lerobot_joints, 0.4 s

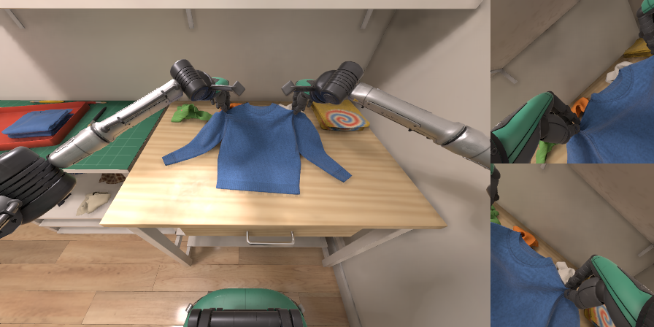R joints 83 48 -70 98 -143 59 -127, 675 -171 156, 32 2 -95, 94 7 33, 0, tips 15 37 125, 20 50 126, 5 50 126, -12 47 122, -28 49 109. L joints 79 32 -63 91 34 -60 45, 687 70 155, 32 -7 -94, -92 21 -33, 0, tips 15 -40 125, 22 -51 126, 5 -49 125, -12 -47 122, -28 -49 109. Torso joints 191. Base. Head 0 38. Camera 168 0 454, 66 0 -75, 0 -100 0
{"right_j1.pos": 83.1, "right_j2.pos": 47.9, "right_j3.pos": -70.1, "right_j4.pos": 98.4, "right_j5.pos": -142.8, "right_j6.pos": 58.8, "right_j7.pos": -127.1, "right_grip.pos": 0, "right_thumb_x.pos": 14.8, "right_thumb_y.pos": 36.8, "right_thumb_z.pos": 124.9, "right_index_x.pos": 19.9, "right_index_y.pos": 50.2, "right_index_z.pos": 125.5, "right_middle_x.pos": 5.5, "right_middle_y.pos": 49.9, "right_middle_z.pos": 125.7, "right_ring_x.pos": -12.2, "right_ring_y.pos": 47.3, "right_ring_z.pos": 121.9, "right_little_x.pos": -27.8, "right_little_y.pos": 48.8, "right_little_z.pos": 109.2, "left_j1.pos": 78.5, "left_j2.pos": 32.2, "left_j3.pos": -63.2, "left_j4.pos": 90.8, "left_j5.pos": 33.8, "left_j6.pos": -60.4, "left_j7.pos": 44.5, "left_grip.pos": 0, "left_thumb_x.pos": 15.5, "left_thumb_y.pos": -39.9, "left_thumb_z.pos": 124.5, "left_index_x.pos": 22.2, "left_index_y.pos": -51.2, "left_index_z.pos": 126.0, "left_middle_x.pos": 4.5, "left_middle_y.pos": -49.3, "left_middle_z.pos": 124.9, "left_ring_x.pos": -12.2, "left_ring_y.pos": -47.1, "left_ring_z.pos": 121.8, "left_little_x.pos": -27.9, "left_little_y.pos": -48.6, "left_little_z.pos": 109.1, "t1.pos": 191.1, "forward.pos": 0.0, "left.pos": 0.0, "turn_left.pos": 0.0, "pan.pos": 0.1, "tilt.pos": 38.0}

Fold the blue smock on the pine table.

{"right_j1.pos": 82.2, "right_j2.pos": 51.8, "right_j3.pos": -67.9, "right_j4.pos": 106.4, "right_j5.pos": -151.9, "right_j6.pos": 55.6, "right_j7.pos": -121.5, "right_grip.pos": 0, "right_thumb_x.pos": 19.1, "right_thumb_y.pos": 69.9, "right_thumb_z.pos": 109.1, "right_index_x.pos": 19.4, "right_index_y.pos": 31.6, "right_index_z.pos": 117.7, "right_middle_x.pos": 4.7, "right_middle_y.pos": 41.0, "right_middle_z.pos": 121.0, "right_ring_x.pos": -12.2, "right_ring_y.pos": 48.0, "right_ring_z.pos": 121.9, "right_little_x.pos": -27.6, "right_little_y.pos": 49.6, "right_little_z.pos": 109.1, "left_j1.pos": 76.2, "left_j2.pos": 37.5, "left_j3.pos": -60.2, "left_j4.pos": 101.7, "left_j5.pos": 24.5, "left_j6.pos": -60.0, "left_j7.pos": 51.6, "left_grip.pos": 0, "left_thumb_x.pos": 19.1, "left_thumb_y.pos": -71.5, "left_thumb_z.pos": 108.9, "left_index_x.pos": 18.5, "left_index_y.pos": -31.9, "left_index_z.pos": 117.2, "left_middle_x.pos": 4.3, "left_middle_y.pos": -42.0, "left_middle_z.pos": 120.4, "left_ring_x.pos": -12.2, "left_ring_y.pos": -47.8, "left_ring_z.pos": 121.8, "left_little_x.pos": -27.6, "left_little_y.pos": -49.3, "left_little_z.pos": 109.1, "t1.pos": 191.0, "forward.pos": 0.0, "left.pos": 0.1, "turn_left.pos": 0.0, "pan.pos": 0.0, "tilt.pos": 38.0}
